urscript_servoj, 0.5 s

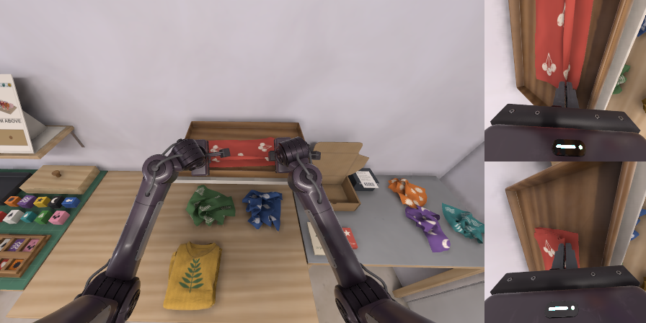R joints 21 7 -20 102 3 -80 106, 639 -130 1173, 67 1 -75, -75 -4 -66, 2. L joints 23 11 -14 103 -41 -78 -31, 627 128 1174, 67 -5 -74, -75 -4 -66, 2. Torso joints 943. Base. Head 0 45. Camera 139 0 1657, 70 0 -71, 0 -100 0
servoj([0.3681, 0.1188, -0.3418, 1.7797, 0.0442, -1.3946, 1.8447]) # right
rq_move(250) # right
servoj([0.4022, 0.1833, -0.2416, 1.7932, -0.7156, -1.3620, -0.5341]) # left
rq_move(250) # left
set_torso([0.943])
set_base([0.000, 0.000, 0.0000])
set_head([0.0005, 0.7840])

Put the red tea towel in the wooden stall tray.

servoj([0.3581, 0.1236, -0.3436, 1.7959, 0.0470, -1.4006, 1.8452]) # right
rq_move(215) # right
servoj([0.3897, 0.1794, -0.2353, 1.8096, -0.7218, -1.3691, -0.5334]) # left
rq_move(215) # left
set_base([0.000, 0.000, -0.0001])
